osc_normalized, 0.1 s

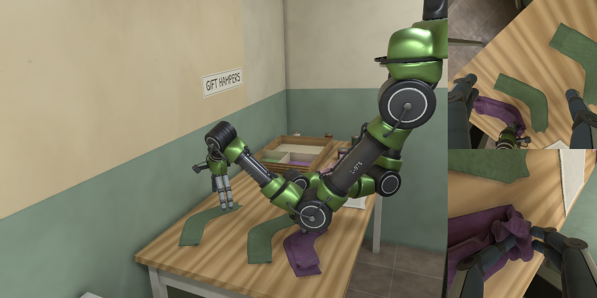R 365 -18 811, -29 -66 -70, -28 -64 72, 21, tips 0 -18 144, 12 20 146, -12 20 146. L 614 244 1002, 0 0 -100, 72 -69 0, 126, tips 0 75 145, 12 -74 146, -12 -74 146. Base. Camera 38 1169 1500, 49 -82 -29, -87 -48 -8

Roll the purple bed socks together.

[0.000, 0.000, 0.000, 0.000, 0.000, 0.000, 0.41, 0.000, -0.012, 0.002, 0.000, 0.000, 0.000, 0.000, -0.008, 0.002, 0.000, 0.000, 0.000, 0.000, 0.000, 0.000, -1.00, 0.000, 0.000, 0.000, 0.000, 0.000, 0.000, 0.000, 0.000, 0.000, 0.000, 0.000, 0.000]
